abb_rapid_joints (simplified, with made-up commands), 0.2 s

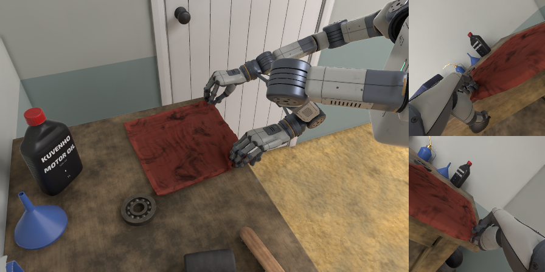R joints 38 47 -61 90 -156 11 -146, 556 -122 12, 45 26 -85, 73 44 52, 2, tips 15 38 125, 21 54 127, 4 56 126, -13 48 122, -28 51 109. L joints 87 -2 -140 109 46 -109 161, 404 106 0, 37 33 -87, -72 -49 -49, 56, tips 15 -11 124, 21 -82 125, 4 -82 125, -12 -83 122, -27 -85 109. Torso joints 615. Camera 346 736 661, 20 -71 -67, -96 -27 0
T_ROB_R: MoveAbsJ [38.4,47.4,-61.3,89.9,-155.7,11.2,-145.6], v10, fine, tool0;
T_ROB_R: g_MoveTo 2.4;
T_ROB_R: Set_thumb [15.3,37.5,124.9];
T_ROB_R: Set_index [21.4,54.2,126.8];
T_ROB_R: Set_middle [3.7,55.7,126.2];
T_ROB_R: Set_ring [-12.7,47.8,122.2];
T_ROB_R: Set_little [-27.8,51.3,109.4];
T_ROB_L: MoveAbsJ [87.2,-1.7,-139.6,109.0,45.8,-109.5,161.3], v10, fine, tool0;
T_ROB_L: g_MoveTo 56.4;
T_ROB_L: Set_thumb [15.2,-10.9,124.3];
T_ROB_L: Set_index [21.1,-82.1,125.5];
T_ROB_L: Set_middle [4.0,-82.4,125.3];
T_ROB_L: Set_ring [-12.4,-83.0,121.6];
T_ROB_L: Set_little [-27.5,-84.6,109.0];
Set_torso [614.7];

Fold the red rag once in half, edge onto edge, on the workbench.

T_ROB_R: MoveAbsJ [38.8,47.3,-62.0,89.3,-155.3,11.2,-145.7], v20, fine, tool0;
T_ROB_R: g_MoveTo 0.0;
T_ROB_R: Set_thumb [15.3,44.5,124.9];
T_ROB_R: Set_index [21.4,54.2,125.8];
T_ROB_R: Set_middle [3.7,48.7,125.2];
T_ROB_R: Set_ring [-12.6,47.0,122.0];
T_ROB_R: Set_little [-27.6,49.5,109.3];
T_ROB_L: MoveAbsJ [87.1,-1.7,-139.7,108.8,45.7,-109.2,161.2], v10, fine, tool0;
T_ROB_L: Set_thumb [15.3,-11.0,124.3];
T_ROB_L: Set_index [21.7,-81.6,124.8];
T_ROB_L: Set_ring [-12.7,-82.7,121.2];
T_ROB_L: Set_little [-27.9,-84.2,109.4];
